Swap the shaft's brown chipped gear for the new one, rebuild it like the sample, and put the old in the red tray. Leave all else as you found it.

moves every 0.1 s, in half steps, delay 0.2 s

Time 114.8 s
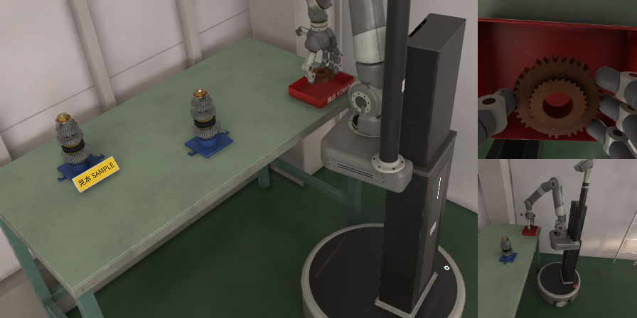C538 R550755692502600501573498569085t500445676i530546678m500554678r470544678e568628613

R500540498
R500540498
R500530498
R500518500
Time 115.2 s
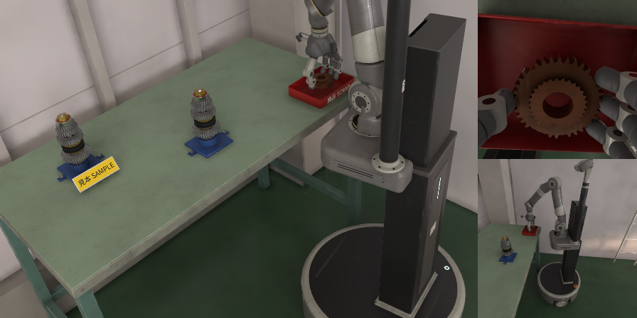C538 R550764691502600501572498569085t500445676i530546678m500554678r470544678e565629617

R500512500
R500504500
R500498498
hold
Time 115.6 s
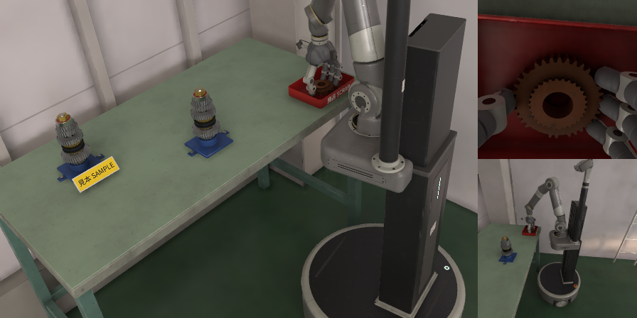C538 R550768691502600502572498569085t500445676i530546678m500554678r470544678e563630620

hold
R500500500t500528496i500485498m500480498r500487498
Rt500510500i500495500m500493500r500496500
Rt500499500i500501500m500501500r500501500
R500498498500500500500t500498500i500502500m500502500r500502500
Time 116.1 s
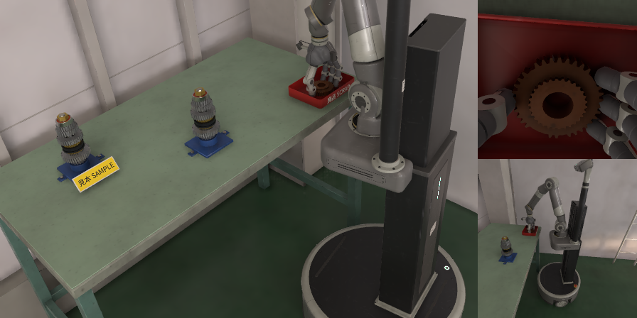C538 R550768691501600501572498569086t500445676i530546678m500554678r470544678e563630620

Rt500497500i500503500m500503500r500503500
Rt500496500i500504500m500504500r500504500
R500500500t500491500i500514500m500509500r500515500
Rt500494500m500506500
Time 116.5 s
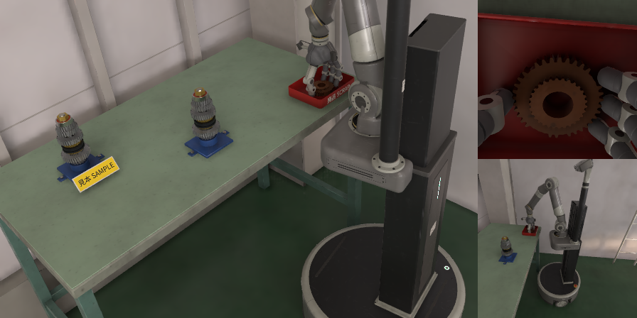C538 R550768691501600501572498569094t500441676i530551678m500558678r470549678e563630620

Rt500497500i500508500m500501500r500509500
hold
R500498500r500501500
R500488500
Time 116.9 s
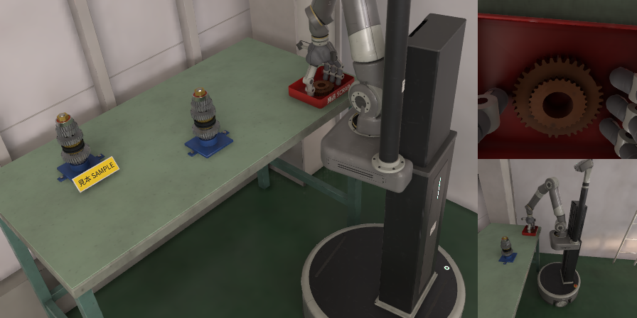C538 R550768691501600501572498569102t500437676i530561678m500562678r470560678e563630620

R500476500
R500460498
R500446502
R498436510
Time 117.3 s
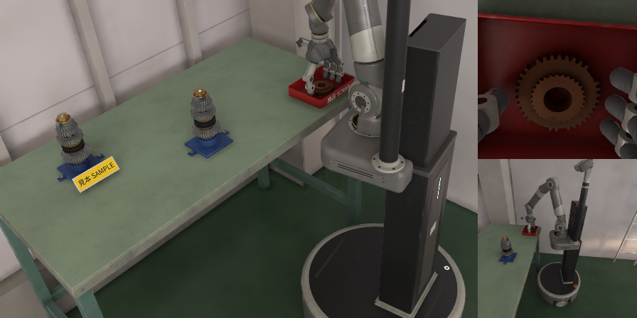C538 R550761691501600502572498570101t500437676i530561678m500561678r470561678e565628617

R494432519
R492424531
R488418536
R489422534
